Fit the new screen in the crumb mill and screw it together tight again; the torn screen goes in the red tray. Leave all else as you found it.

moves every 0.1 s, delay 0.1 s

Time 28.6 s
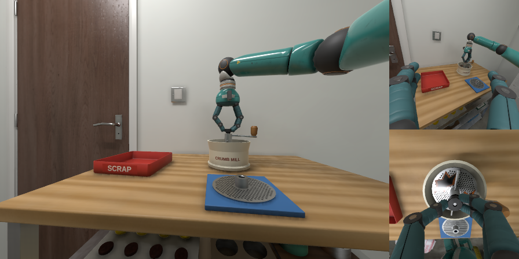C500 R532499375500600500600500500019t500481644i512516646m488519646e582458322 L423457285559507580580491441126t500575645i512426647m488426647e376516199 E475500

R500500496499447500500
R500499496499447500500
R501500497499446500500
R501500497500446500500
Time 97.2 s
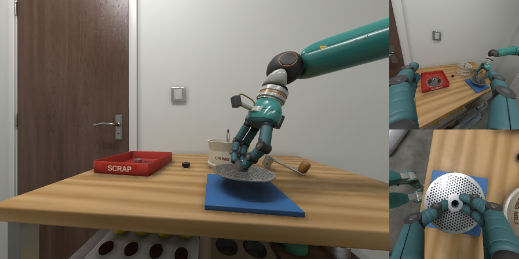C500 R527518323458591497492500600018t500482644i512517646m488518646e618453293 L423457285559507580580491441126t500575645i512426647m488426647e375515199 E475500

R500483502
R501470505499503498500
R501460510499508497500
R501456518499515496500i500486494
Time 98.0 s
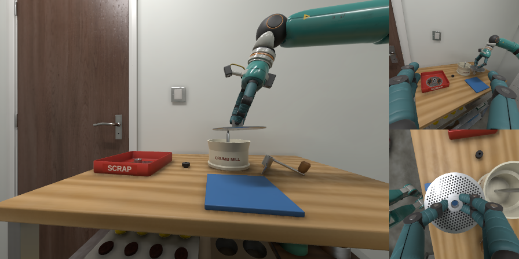C500 R529492337467594508530502596018t500482644i512517645m488518646e614454298 L423457285559507580580491441126t500575645i512426647m488426647e375515199 E475500

R503487548501541495500
R504492549503542497500
R503494549506542499500
R503498547507540501500
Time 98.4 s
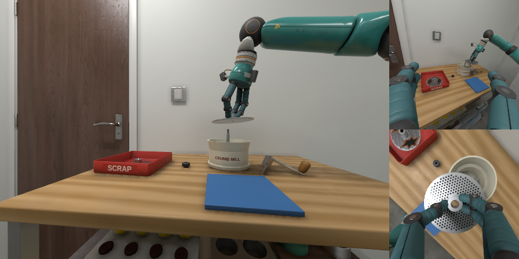C500 R531487358483595525579498562018t500482644i512517645m488518646e604456309 L423457285559507580580491441126t500575645i512426647m488426647e375515199 E475500

R503502543507536502500
R503506532506526502500
R502509518505515501500
R501508507e500500500
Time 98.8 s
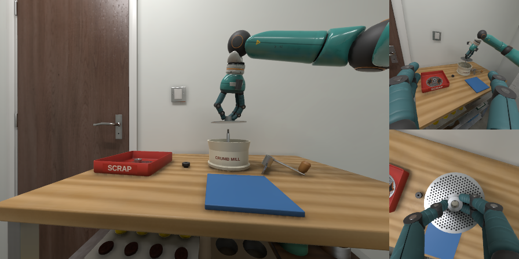C500 R532488374495592538598497520018t500482644i512517645m488518646e596458316 L423457285559507580580491441126t500575645i512426647m488426647e375515199 E475500

R500506502501501500500e501499499
R500503500e501498499
R500503499
hold
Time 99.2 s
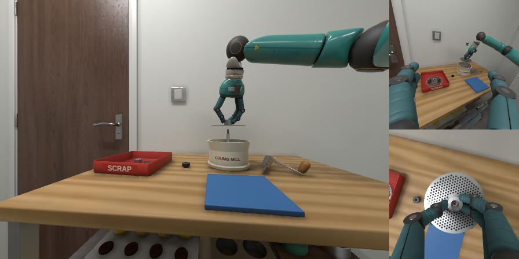C500 R533490375496592539598497518018t500482644i512517645m488518646e596459316 L423456285559507580580491441126t500575645i512426647m488426647e375515199 E475500

hold
hold
R500502499499500500500
R500504498497500500500
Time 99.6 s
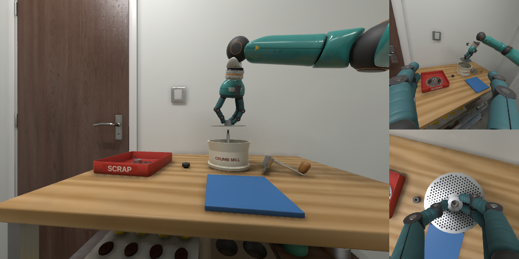C500 R533491375496592539598497518018t500482644i512517645m488518646e596459315 L423457285559507580580491441126t500575645i512426647m488426647e376516199 E475500

R500508498
R500512499
R500514499
R500513499
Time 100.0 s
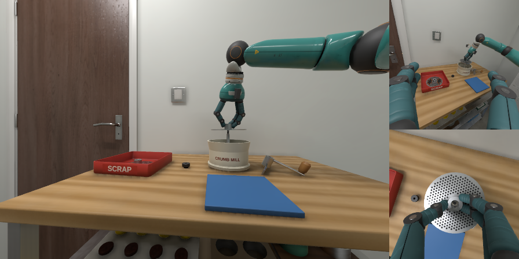C500 R533495374496593537598497518018t500482644i512517645m488518646e596460316 L423457285559507580580491441126t500575645i512426647m488426647e376515199 E475500

R500510500
R500507500
hold
R500501500
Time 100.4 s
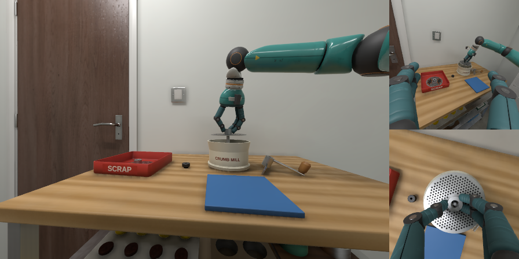C500 R533499374496593537598497518018t500482644i512517645m488518646e597461315 L423457285559507580580491441126t500575645i512426647m488426647e376515199 E475500

hold
hold
R500505499
R500511499
R500518500
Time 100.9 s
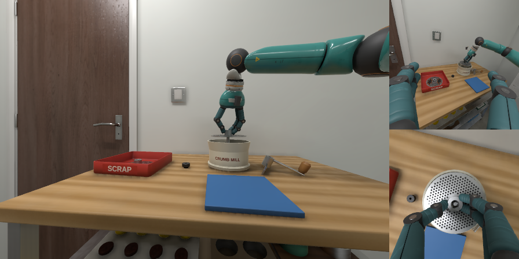C500 R533501374496593537598497518018t500482644i512517645m488518646e597461315 L423457285559507580580491441126t500575645i512426647m488426647e376515199 E475500

R500521500
R500520500
R500518499
R500514499500500501500
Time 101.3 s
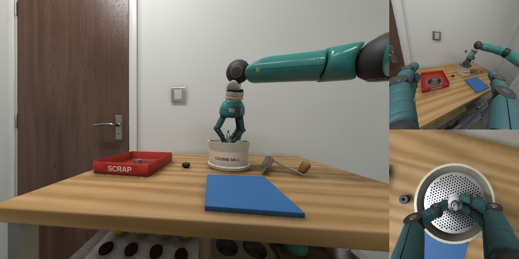C500 R533510374496593537598497518018t500482644i512517645m488518646e598464315 L423457285559507580580491441126t500575645i512426647m488426647e376515199 E475500

R500510500
R500504500
R500501500
hold
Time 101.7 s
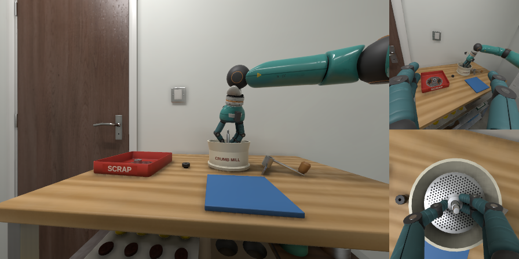C500 R532513374496593537598498518020t500481644i512517646m488519646e599465315 L423457285559507580580491441126t500575645i512426647m488426647e376515199 E475500

hold
Rt500508497i500493498m500492498
R500500500t500501500i500499500m500499500
Rt500499500i500501500m500501500
R500499500t500498500i500503500m500503500
R500495500t500497500i500504500m500504500
R500488500t500493500i500507500m500507500
R500477501t500494501i500507501
R500467501t500495501
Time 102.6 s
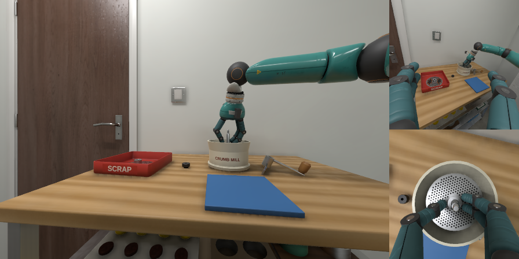C500 R533510374496593537598498518031t500476644i512523646m488524646e599465315 L423457285559507580580491441126t500575645i512426647m488426647e376515199 E475500

R501458500m500502500
R504455498500497499500
R518471491499484498500t500499500i500501500
R534494485498471497500
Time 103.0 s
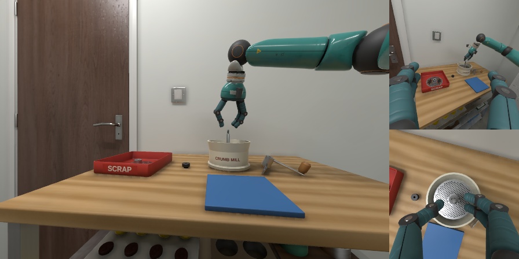C500 R534492373494593537597497522037t500472645i512527647m488527646e597460315 L423457285559507580580491441126t500575645i512426647m488426647e376515199 E475500

R542513481499465498500
R541523481500465498500
R538527481502466499500
R537530482503466499500
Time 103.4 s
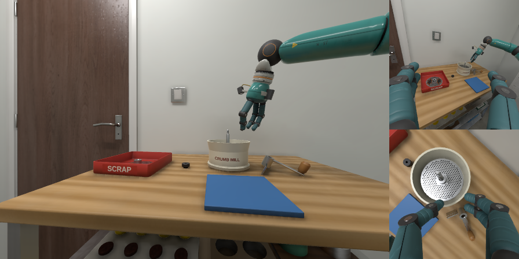C500 R550498365481593530575494566038t500472645i512527647m488527646e613456300 L423457285559507580580491441126t500575645i512426647m488426647e375516199 E475500

R536529483504468500500e518483461
R534527484504470501500e513489469
R526520488503477501500
R516512493503486500500
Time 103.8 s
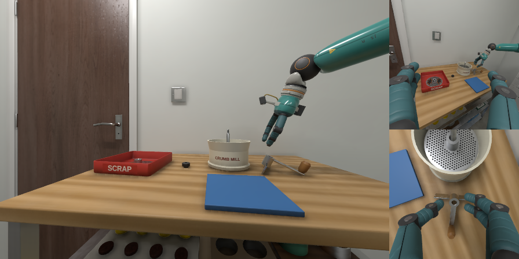C500 R565510358468592524539489592038t500472645i512527647m488527646e622448283 L423457285559507580580491441126t500575645i512426647m488426647e375515199 E475500

R507509497501493500500
R502506499
R501504500
R500502500
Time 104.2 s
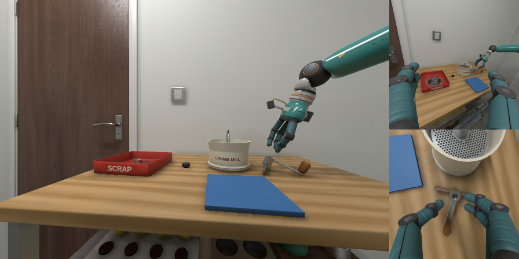C500 R568513357466591522530488595038t500472645i512527647m488527646e623447280 L423457285559507580580491441126t500575645i512426647m488426647e376515199 E475500

hold
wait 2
R498505501500499500500
R496510502
R495515504500499500500
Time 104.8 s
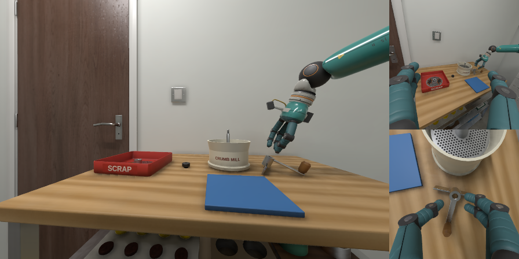C500 R568514357466591522530488595038t500472645i512527647m488527646e623448280 L423457285559507580580491441126t500575645i512426647m488426647e376515199 E475500

R494518505501499500500
R494516504
R495513502
R497509502
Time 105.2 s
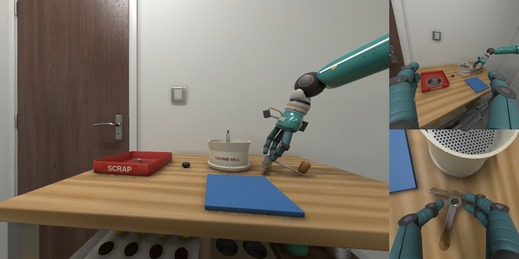C500 R565521359465591522529487595038t500472645i512527647m488527646e622449284 L423457285559507580580491441126t500575645i512426647m488426647e375515199 E475500

R497506501
R498503501
hold
hold
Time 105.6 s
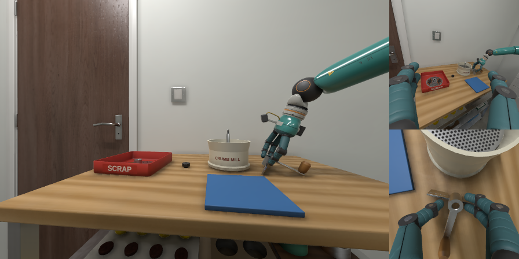C500 R564524359466591522529487595038t500472645i512527647m488527646e622450285 L423457285559507580580491441126t500575645i512426647m488426647e375515199 E475500

hold
Rt500508500i500492500m500492500
Rt500511500i500488500m500488500
Rt500511500i500489500m500489500
Rt500508497i500493498m500493498
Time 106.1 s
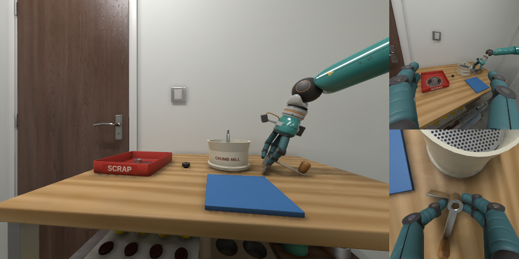C500 R564524359466591523529487595023t500480645i512519647m488520647e622450285 L423457285559507580580491441126t500575645i512426647m488426647e375515199 E475500

Rt500519491i500486494m500485494
Rt500530483i500478489m500477489
R500498500t500530483i500477489m500476489
R500494500t500524488i500482493m500480492
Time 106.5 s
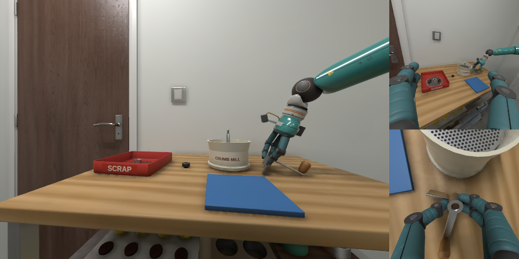C500 R564524359466591523529487595017t500483644i512516645m488518646e622450285 L423457285559507580580491441126t500575645i512426647m488426647e376515199 E475500

R500489500t500521490i500484494m500482493
R500484500
R500482500m500482492
R500484500t500524488i500481492m500479491
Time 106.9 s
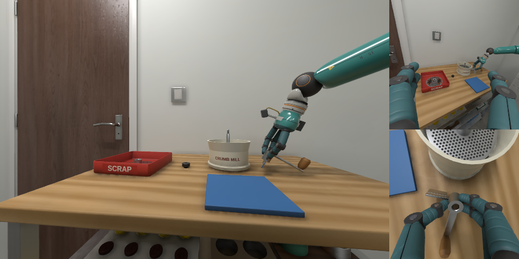C500 R564519359465591523529487595017t500483644i512516646m488518646e622450284 L423457285559507580580491441126t500575645i512426647m488426647e375515199 E475500

R501489500t500527485i500479490m500476489
Rt500530483i500476489m500474487
R500498500
hold
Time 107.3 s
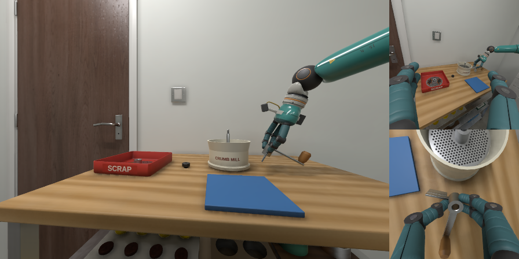C500 R564515359465591523529487595017t500483644i512516645m488518646e622449284 L423457285559507580580491441126t500575645i512426647m488426647e375515199 E475500

hold
R499493500
R498484501499499499500
R495470503499499497500
R489461505499498495500
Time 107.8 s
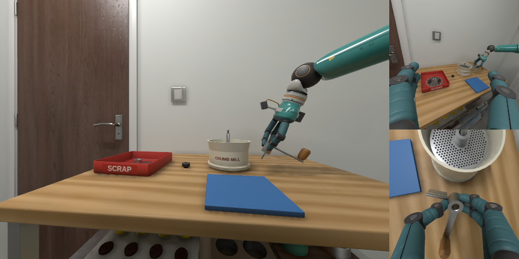C500 R564512359466591522528488595017t500483644i512516645m488518646e622449284 L423457285559507580580491441126t500575645i512426647m488426647e375515199 E475500

R480458509498496491500
R472461513497495488500
R466468516496494486500
R464475517496493486500
